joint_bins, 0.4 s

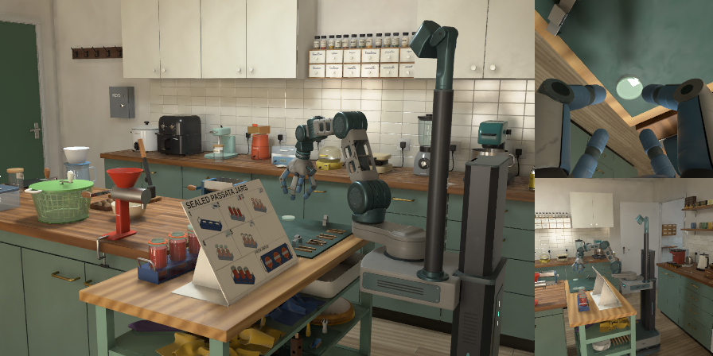R joints 17 15 20 88 -3 58 -42, 625 -290 129, 23 -11 -97, 95 24 20, 66, tips 0 -42 157, 43 0 158, 0 43 158, -43 0 158. Torso joints 579. Base. Camera -428 1701 578, 51 -85 -17, -86 -51 1

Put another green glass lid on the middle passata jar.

137 107 208 29 136 191 136 105 128 128 128 128 128 128 128 128 128 128 128 128 128 128 128 128
